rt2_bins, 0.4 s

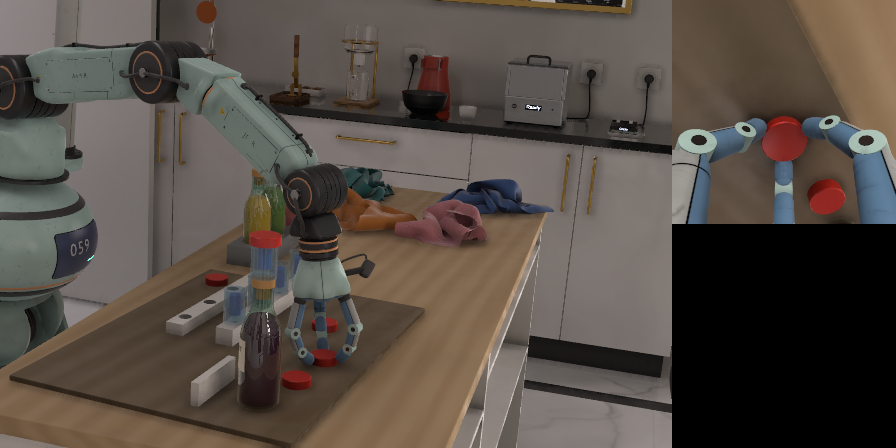R 668 -248 26, 12 -2 -99, 37 -93 7, 39, tips 0 -27 147, 24 14 147, -24 14 146. Base. Camera 1070 -1643 604, -26 93 -25, 96 29 6

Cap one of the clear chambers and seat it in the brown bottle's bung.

0 128 128 128 128 128 128 245 128 144 118 111 118 113 146 117 112 128 128 128
